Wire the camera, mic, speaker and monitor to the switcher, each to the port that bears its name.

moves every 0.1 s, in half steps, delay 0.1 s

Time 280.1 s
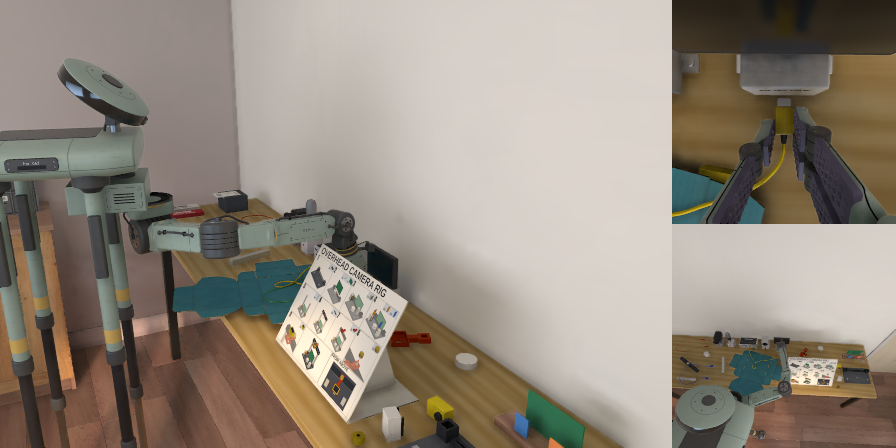C518 R517686656528595514545500411018e425622597

R512500504
R511500507
R508502506
R508502504501500497500
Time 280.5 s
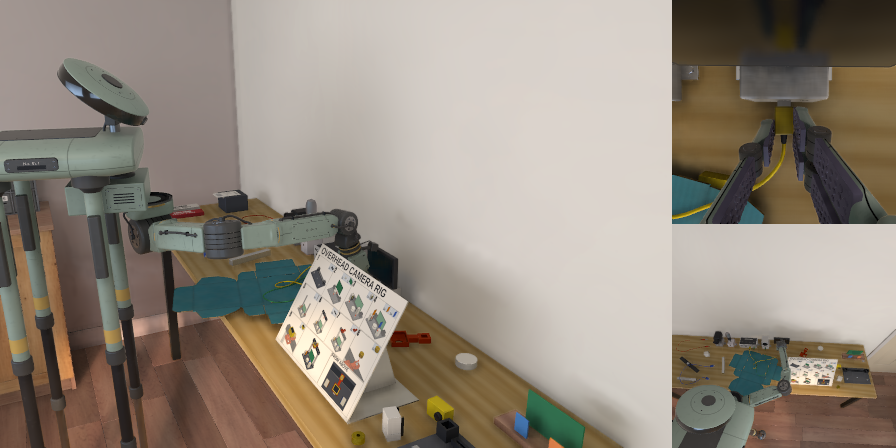C518 R519686657527595513545500411018e427622599

hold
hold
R511502507
R513502508501500496500
R519502510502500495500
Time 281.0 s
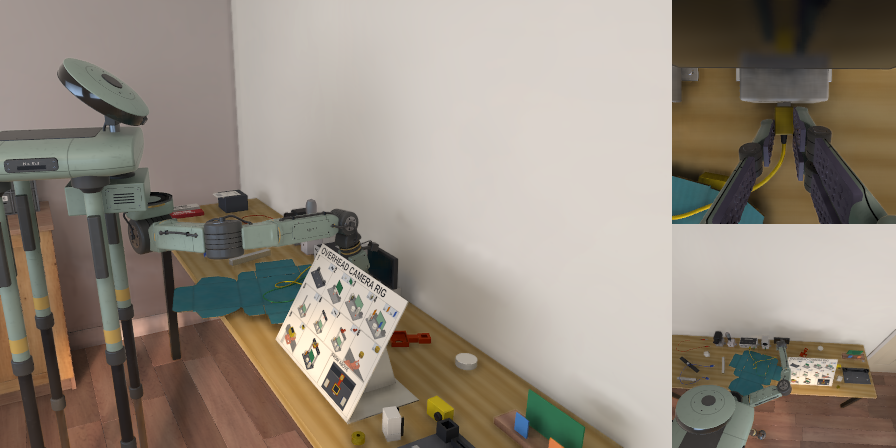C518 R519686657527595513545500411018e427622599

R519502510e506502506
R519502510502500495500e506500506
R523502511504500492500e506500506
R524502513e509504507
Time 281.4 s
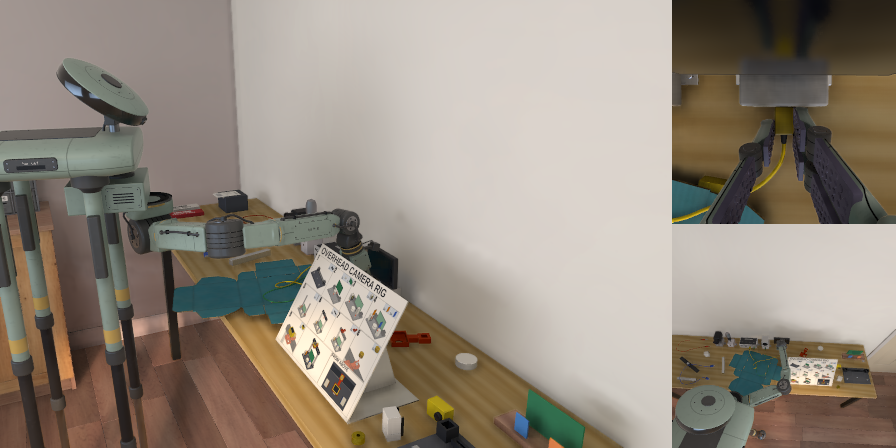C518 R520686657528595513545500411018e428622600

hold
hold
R515502507502500495500
R506502504501500496500
